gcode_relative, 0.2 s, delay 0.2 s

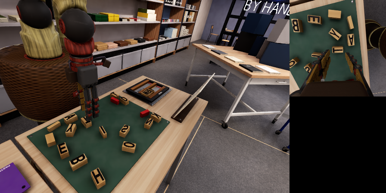R 450 -222 66, 0 0 -100, -90 44 0, 51. Base. Camera 745 -567 411, -21 82 -53, 94 32 12

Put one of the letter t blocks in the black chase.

G91 G1 X0.8 Y0.5 Z-7.5
